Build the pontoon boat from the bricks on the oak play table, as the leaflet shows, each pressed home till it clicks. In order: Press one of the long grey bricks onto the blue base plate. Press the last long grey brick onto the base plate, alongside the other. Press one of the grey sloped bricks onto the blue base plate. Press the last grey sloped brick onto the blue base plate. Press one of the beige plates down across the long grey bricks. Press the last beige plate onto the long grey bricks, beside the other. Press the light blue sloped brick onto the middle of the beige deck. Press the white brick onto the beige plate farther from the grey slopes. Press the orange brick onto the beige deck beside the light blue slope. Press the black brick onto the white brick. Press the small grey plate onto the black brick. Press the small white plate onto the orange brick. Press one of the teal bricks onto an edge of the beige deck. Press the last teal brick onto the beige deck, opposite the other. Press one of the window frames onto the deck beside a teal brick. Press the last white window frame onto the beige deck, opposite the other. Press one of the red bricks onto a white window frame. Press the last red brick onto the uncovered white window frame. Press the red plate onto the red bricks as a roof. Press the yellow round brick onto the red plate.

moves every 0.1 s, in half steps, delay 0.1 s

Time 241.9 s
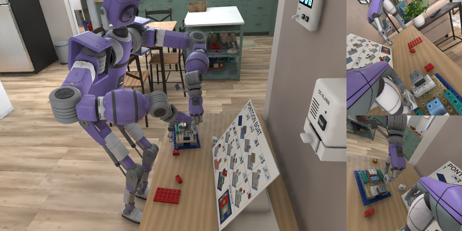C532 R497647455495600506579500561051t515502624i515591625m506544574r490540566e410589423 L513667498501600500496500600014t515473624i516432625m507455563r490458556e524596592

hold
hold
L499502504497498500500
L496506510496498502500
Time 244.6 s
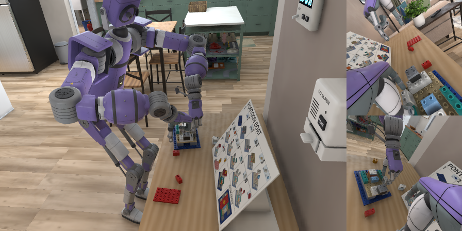C532 R497647455495600506579500561051t515502624i515591625m506544574r490540566e410589423 L513670499500600498495502600025t515481624i515425625m507456569r490458561e524599594

Lr500501504
Lr500501503
hold
Lm499500501
L500496500
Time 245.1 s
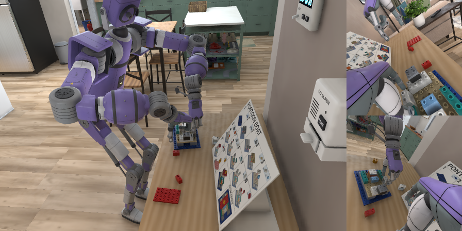C532 R497647455495600506579500561051t515502624i515591625m506544574r490540566e410589423 L513670499500600498495502600026t515482624i515425625m506456574r490460566e524599594

L500482500
L503468503500498500500t500502500i500498500
L513462507500490500500
L524466509499480501500
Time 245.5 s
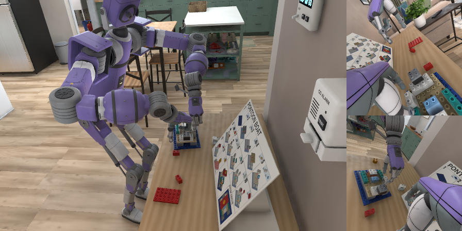C532 R497647455495600507579500561051t515502624i515591625m506544574r490540566e410589423 L514664499500600498492502600028t515483624i515423625m506456574r490460566e524596596

L533482511500470503500e499494516
L536498514501466501500
L539502511501464501500
L537506510499464501500
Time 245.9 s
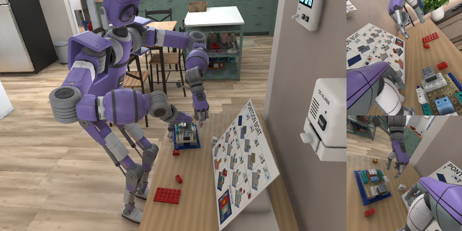C532 R497647455495600506579500561051t515502624i515591625m506544574r490540566e410589423 L521663502499600498469501595028t515483624i515423625m506456574r490460566e524596598

L540506504500464500500
L535506497500464500500
L535504486500464500500
L533504479500464500500
